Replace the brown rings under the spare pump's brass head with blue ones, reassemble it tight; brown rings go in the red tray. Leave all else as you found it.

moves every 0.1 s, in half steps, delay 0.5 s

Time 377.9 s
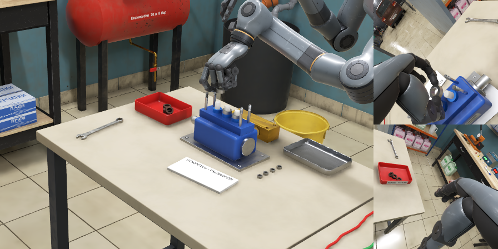C525 R546630732501600500400501501096t517487622i529606623m506607625r482607621e630646753 L526658640508599489582500557010t517473608i525437609m506456563r486457556e607627597

L499504503
L500506504
L500508504
L501510502
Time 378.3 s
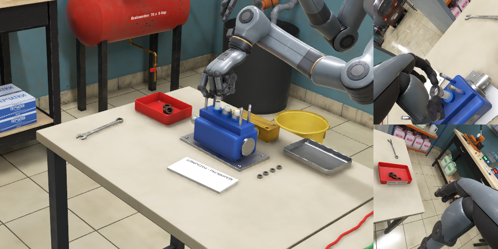C525 R546630732501600500400501501096t517487622i529606623m506607625r482607621e630646753 L526661639508599488582500558010t517473608i525437609m506456563r486457556e608627598

L502510499
L502510499
L500514500
L500516500
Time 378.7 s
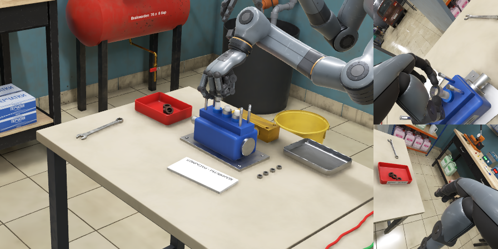C525 R546630732501600500400501501096t517487622i529606623m506607625r482607621e630646753 L525662640508599488582500558010t517473608i525437609m506456563r486457556e608627598

L500518500e502498496
L501516502t501497499i500504499
L501510502t500499500i500501500
Lt500501500i500499500
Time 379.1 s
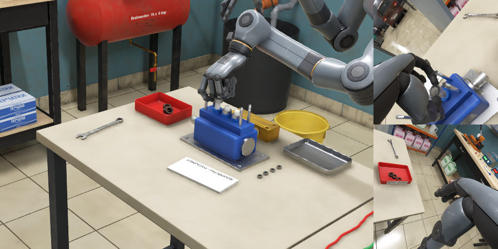C525 R546630732501600500400501501096t517487622i529606623m506607625r482607621e630646753 L526664640508599488582500558010t517473608i525437609m506456563r486457556e608628598

L500500500t500502500
Lt500503500i500498499
Lt500503500i500498500
Lt500504500i500494500m500500502r500501502
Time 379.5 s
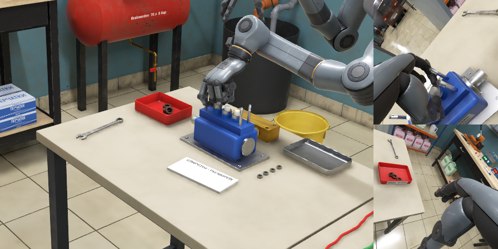C525 R546630732501600500400501501096t517487622i529606623m506607625r482607621e630645753 L526667640508599488582500558010t517472607i525437609m506456563r486457556e609628598

Lm500500506r500502505
Lr500503506
Li500499500m500500506r500502507
Lt501500500m500500505r500501505
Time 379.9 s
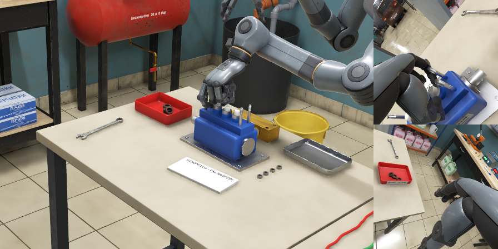C525 R546630732501600500400501501096t517487622i529606623m506607625r482607621e630645753 L526668640508599488582500558013t517474608i526435609m506456563r486457556e609628598

Lm500501505r500500504
hold
Lm500500502
hold
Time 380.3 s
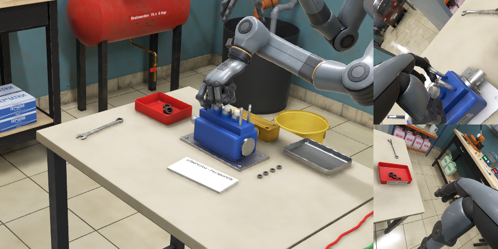C525 R546630732501600500400501501096t517487622i529606623m506607625r482607621e630645753 L526668640508599488582500558019t517478608i526429609m506456568r487459560e609628598

L500496500
L500480500
L500464500
L500464500
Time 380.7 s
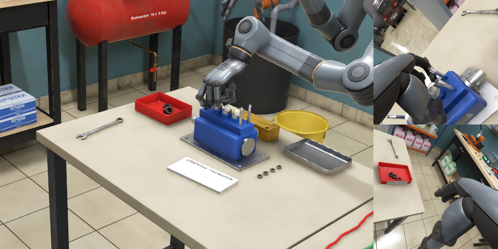C525 R546630732501600500400501501096t517487622i529606623m506607625r482607621e630645753 L526668640508599488582500558019t517478608i526429609m506457574r487460566e609628598

L500474500
L500486500
hold
hold
hold
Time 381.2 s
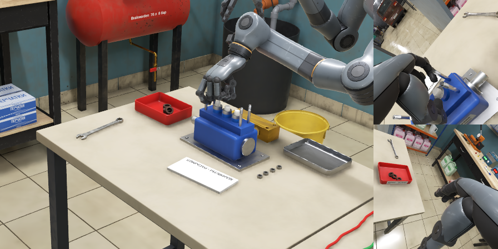C525 R546630732501600500400501501096t517487622i529606623m506607625r482607621e630645753 L526664640508599488582500558019t517478608i526429609m506456575r487460566e608628598

L504478502502508499500
L508460505502518499500
L513468511503538498500
L519486516505556497500e524480451
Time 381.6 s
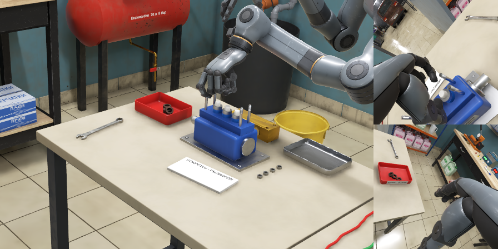C525 R546630732501600500400501501096t517487622i529606623m506607625r482607621e630645753 L526661640508599488582500558019t517478608i526429609m506456575r487460566e607627598

L523496519504566495500e530474445
L523500519504566495500
L523504519504566495500
L523506519504566495500
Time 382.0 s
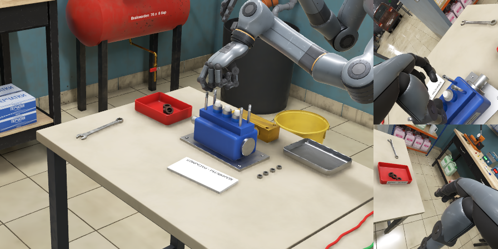C525 R546630732501600500400501501096t517487622i529606623m506607625r482607621e630645753 L526655641507599488587499549019t517478608i526429609m506456575r487460566e608626596

L523510519504566495500
L521514520504566495500
L521518520501566495500
L521520520501566495500
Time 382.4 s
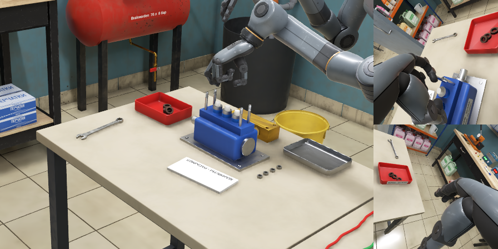C525 R546630732501600500400501501096t517487622i529606623m506607625r482607621e630645753 L531655645505599488600495503019t517478608i526429609m506456575r487460566e613621586

L523520519501566495500
L523520519499566494500
L523520519497566495500
L521520520497566495500
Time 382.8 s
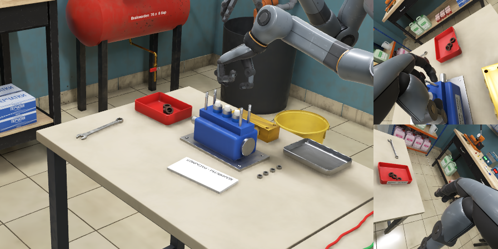C525 R546630732501600500400501501096t517487622i529606623m506607625r482607621e630645753 L536657649503599488589492455019t517478608i526429609m506456575r487460566e618616578

L522520522497566495500
L523518519496566498500
L523518519496566498500
L523520519495566496500
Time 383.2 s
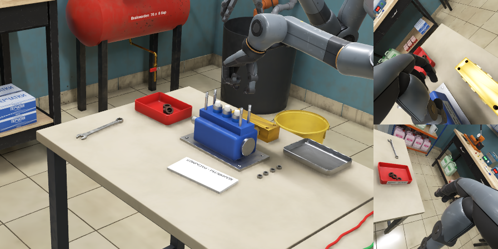C525 R546630732501600500400501501096t517487622i529606623m506607625r482607621e630645753 L541662653500599486556488418019t517478608i526429609m506456575r487460566e616610575

L523520519495566496500
L523520519495566496500
L523518519495566499500
L521518520495564499500
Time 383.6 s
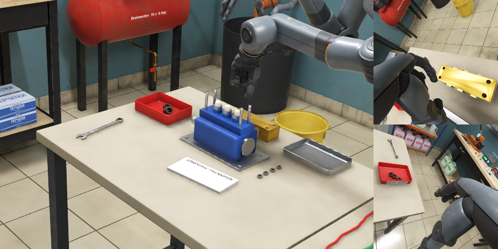C525 R546630732501600500400501501096t517487622i529606623m506607625r482607621e630645753 L546666657495599484510484402019t517478608i526429609m506456575r487460566e610607577

L519516516496556498500
L514516512496544498500
L509518506497526499500
L505518504499512498500
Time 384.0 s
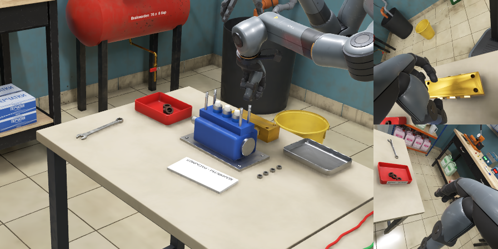C525 R546630732501600500400501501096t517487622i529606623m506607625r482607621e630645753 L550670661490598484467481408019t517478608i526429609m506456575r487460566e602607583

L503512501
hold
L500500500
hold
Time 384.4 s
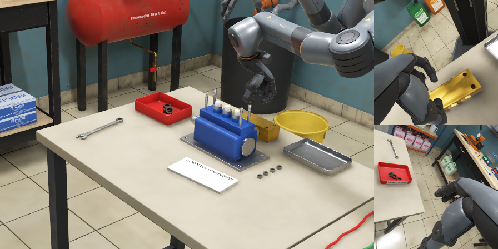C525 R546630732501600500400501501096t517487622i529606623m506607625r482607621e630645753 L554674665485598486430479432019t517478608i526429609m506456575r487460566e596608589

hold
Lt500502503i500496505m500500504r500500501
Lt499511512i501485514m500497521r500502513
Lt499524515i502473514m500475541r500489539
Lt500527511i503471508m500451543r497453553
Lt500524503m500442528r495436540
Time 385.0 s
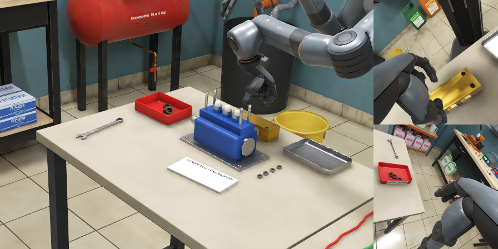C525 R546630732501600500400501501096t517487622i529606623m506607625r482607621e630645753 L554676665485598486428479434019t517478608i526429609m506456575r487460566e596609591

Lm500459509r496451517
Li500498499m500479500r498477500
Lm500493499r499488498
hold
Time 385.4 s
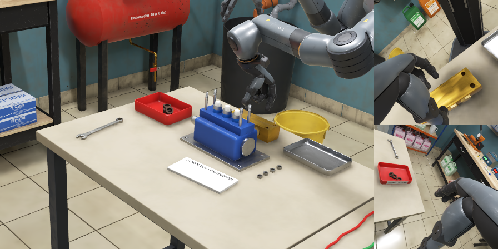C525 R546630732501600500400501501096t517487622i529606623m506607625r482607621e630645753 L554676665485598486428479434051t516494621i528408624m506445607r487458593e596609591

L500502500t500497501i500502500m500504500r500501499
L500508500t500492502i499507500m500510500r501511499
L500514500t500489502i499510500m500512500
L500522500t500492501i499508499m500512500r500504500
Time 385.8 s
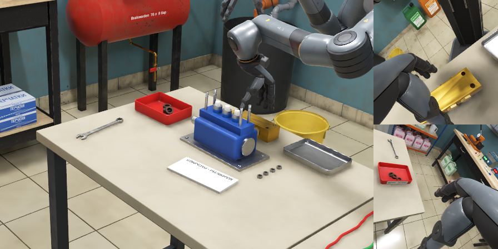C525 R546630732501600500400501501096t517487622i529606623m506607625r482607621e630645753 L554676665485598486428479434096t516512622i529396624m506394625r483400622e596609591

L500526500t500496500i500501499m500505500r500505500
L500528500t500497499i500501499m500504500
L500530500t500497500i500501500
L501528502t500498500i500501500m500501500
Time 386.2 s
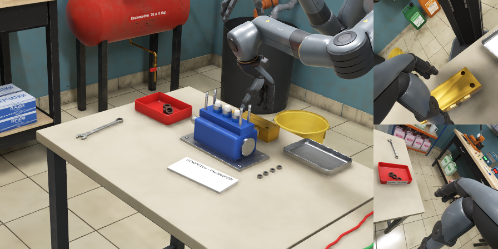C525 R546630732501600500400501501096t517487622i529606623m506607625r482607621e630645753 L554678665485598486428479434090t517508623i528403626m506400625r483402621e596609591

L501528502t500496500i500503500m500502500
L500526500t500498500i500501500m500501500
L500522500i500499500m500500501
L500514500i500499500m500499500
